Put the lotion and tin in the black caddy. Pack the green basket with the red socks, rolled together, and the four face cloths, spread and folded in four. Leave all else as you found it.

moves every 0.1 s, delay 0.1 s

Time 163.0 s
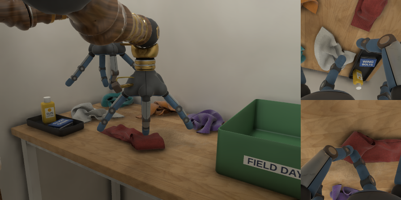C514 R496570429500600499494501600000t500494678i634500667m500509681r366500667e471482331 L460545481500600499548499412040t500530679i646500658m500470679r356500660e387483407

R501498495t500501499i494500503m500494496r506500504
R500499497500501500500i503500498r496500498
Ri506500496m500493496r494500496
Ri505500497
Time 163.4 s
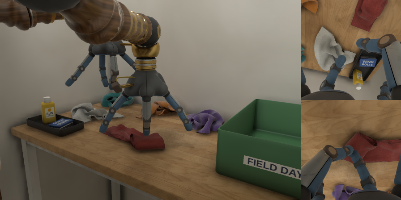C514 R496570427500600500495500600000t500494678i629500670m500510680r371500671e469482328 L460545481500600499548499412040t500530679i646500658m500470679r356500660e387483407

Ri502500499
Rt500501499 L499499499
R499500501t500495500i503500498m500499498r496500498 L497498501501499500500
R499500503500499500500t500487500i509500493m500510499r491500494 L495497503501498500500
R498501506499498500500t500481501i513500490m500522502r488500491 L492497506500497500500
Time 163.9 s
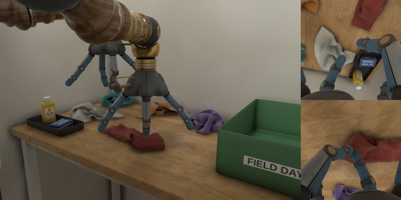C514 R496570427500600499495501600000t500494678i632500668m500510680r368500668e469482328 L460545481500600500548500412040t500530679i646500658m500470679r356500660e387483407

R498501508t500484501m500517501r490500492 L489496508500496500500
R499502509499499499500i506500495m500510500 L488495510500495500500
R498502509498498499500t500497500m500502499r498500498 L487494511500495500500
R498502510498498500500m500500499 L487494511500495500500
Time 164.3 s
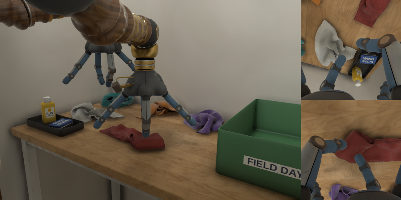C514 R495571431501600498493502600034t500473679i645500658m500527680r354500658e472483332 L456543486500600500554500416040t500530679i646500658m500470679r356500660e387483408

R498502510 L487494511500495500500
R498502510499499500500t500501500r497500497 L487494511501495500500
R498502509498498500500m500499500 L487494511501495501500
R498502509498498500500 L486494511500495501500
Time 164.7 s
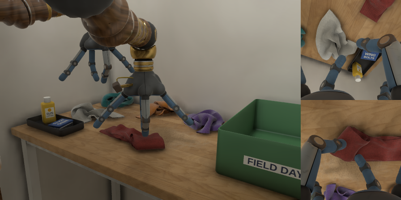C514 R494572436501600495491505599034t500473679i646500657m500527679r357500660e476483338 L450541491501600500560500420040t500530679i646500658m500470679r356500660e387483408

R498502510499498500500 L487494511500495500500
R498502509499498500500 L488495509500495500500
R498501508 L489495508500495500500
R499500506499499500500 L491496506
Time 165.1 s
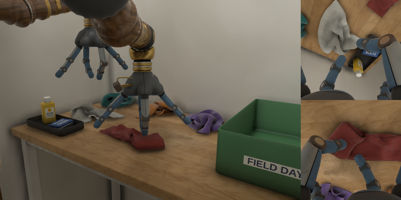C514 R494574440502600492488508599032t500474679i646500657m500526679r356500660e480483344 L444539496500600500567500425040t500530679i646500658m500470679r356500660e388482409

R499500503 L494497504501498501500
R499500501 L497498502
hold
L500499498500500500500
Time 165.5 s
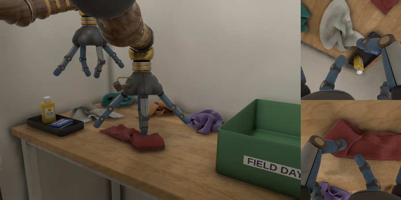C514 R493574442502600491487509599032t500474679i646500657m500526679r356500660e482483347 L441538499500600501569501428040t500530679i646500658m500470679r356500660e389482410

hold
R500500499
R500505499
R500509499
R500510500
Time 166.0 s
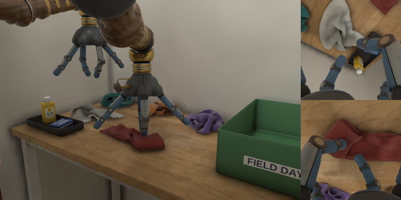C514 R493576442502600491487509599032t500474679i646500657m500526679r356500660e482483347 L442537499500600500569500428040t500530679i646500658m500470679r356500660e389482410

R500510499
R500511499
R499510499
R499505499
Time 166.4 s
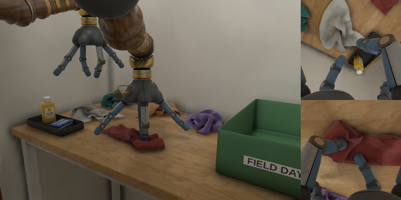C514 R493580442502600491487509599032t500474679i646500657m500526679r356500660e483483348 L442537499500600500569500428040t500530679i646500658m500470679r356500660e389482410

R500502499
Rt500500501
hold
Rt500501501m500497500r498500498
R500501498t500504500m500495500
Rt500499500m500495500
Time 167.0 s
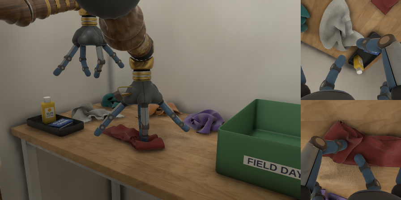C514 R493581442502600491487510599030t500475679i646500657m500525679r357500660e483483349 L442537499500600500569500428040t500530679i646500658m500470679r356500660e389482410

R500502497m500495500
R500502497t500498500m500495500
R500501497m500494500
R500501497t500498501m500494499
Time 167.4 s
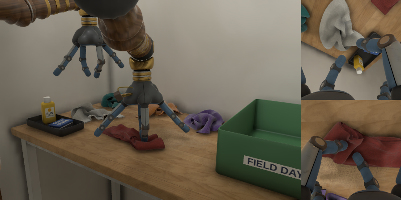C514 R493581442502600491487509599023t500476678i646500657m500519679r357500661e483483348 L442538499500600500569500428040t500530679i646500658m500470679r356500660e389482410

R500502496m500494499
R500501496m500494500
R500501496m500495500
R500501496m500495500
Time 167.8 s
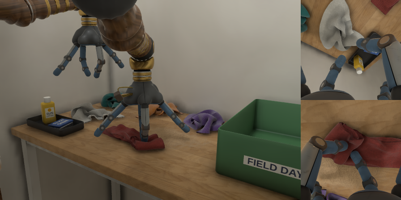C514 R494581441502600491487509599016t500477677i646500657m500513679r357500661e482483347 L441537499500600500569500428040t500530679i646500658m500470679r356500660e389482410

R500501496m500494501
R500501496m500493502
Rm500492500
Rt500505498i497500503m500486490r498500498
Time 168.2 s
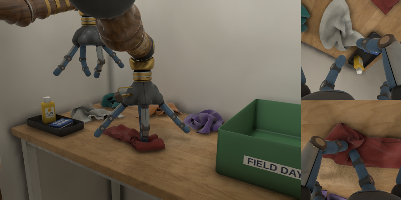C514 R494581440502600491487509599010t500477677i646500657m500507682r357500661e482483346 L442537499500600500569500428040t500530679i646500658m500470679r356500660e389482410

Rt500514493i493500506m500474480r502500501
Rt500519489i492500506m500470474r506500505
Ri492500506m500472478r507500505
Ri492500506r506500504
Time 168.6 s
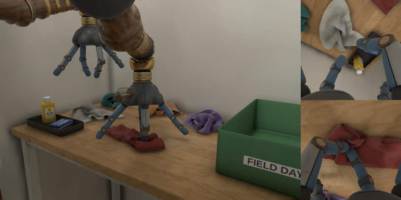C514 R494581440502600491487509599000t500480676i638500664m500500677r364500666e482483346 L442537499500600500569500428040t500530679i646500658m500470679r356500660e389482410

Ri492500505r504500503
R500498498i492500505r501500500
R500496497i492500505
R500493497501500500500i492500505r499500499
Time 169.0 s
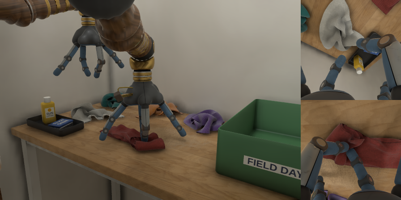C514 R494581440502600491487509599000t500480676i629500670m500500677r372500671e482483346 L442538499500600500569500428040t500530679i646500658m500470679r356500660e389482410

R500490496502501500500i491500505r506500503
R500489495502501501500i491500504r507500504
R500490495i493500503r507500504
R500492496501501500500r506500503
